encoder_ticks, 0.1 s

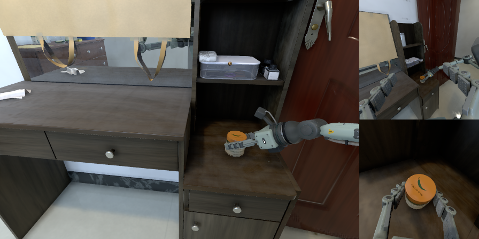R joints 96 49 -115 92 -75 17 -13, 706 -122 638, 55 58 -60, 73 -69 0, 65. L joints 48 71 47 137 -62 84 40, 277 235 1101, 77 -63 -7, -62 -77 11, 116. Torso joints 126. Camera 158 12 1014, 87 11 -48, 13 -99 0
3139,2600,745,3099,1192,2244,1895,65,2596,2855,2588,3604,1343,3006,2501,116,126

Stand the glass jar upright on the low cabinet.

3139,2599,744,3099,1191,2243,1896,94,2596,2856,2588,3603,1343,3006,2501,116,126
